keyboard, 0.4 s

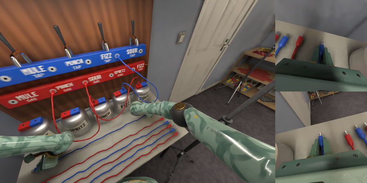R 138 599 418, 71 60 38, 47 0 -88, 14. L -498 599 71, -69 61 -38, -48 -1 88, 15. Base. Camera 615, 0 69 72, 100 0 0

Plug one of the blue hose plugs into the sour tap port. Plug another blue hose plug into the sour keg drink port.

R> d2 r1 s3 x14 L> d5 r4 k1 x15
